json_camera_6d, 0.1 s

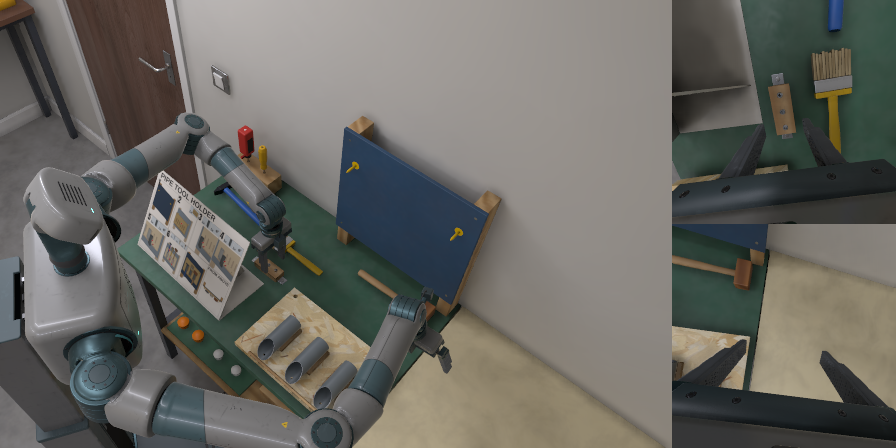R 227 332 1479, 27 52 81, 75 41 -52, 128. L -204 122 1858, -6 63 78, 66 -56 50, 65. Base. Camera 2423, 6 -63 -78
{"right": {"position": [0.227, 0.332, 1.479], "rotation": [0.602, -0.748, 0.281, 0.751, 0.409, -0.518], "gripper": 0.128}, "left": {"position": [-0.204, 0.122, 1.858], "rotation": [-0.749, -0.541, 0.383, 0.661, -0.559, 0.502], "gripper": 0.065}, "base": [0.000, 0.000, 0.000]}

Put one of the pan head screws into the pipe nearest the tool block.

{"right": {"position": [0.227, 0.332, 1.479], "rotation": [0.602, -0.748, 0.281, 0.751, 0.410, -0.518], "gripper": 0.128}, "left": {"position": [-0.202, 0.125, 1.860], "rotation": [-0.751, -0.539, 0.380, 0.657, -0.561, 0.504], "gripper": 0.065}, "base": [0.000, 0.000, 0.000]}
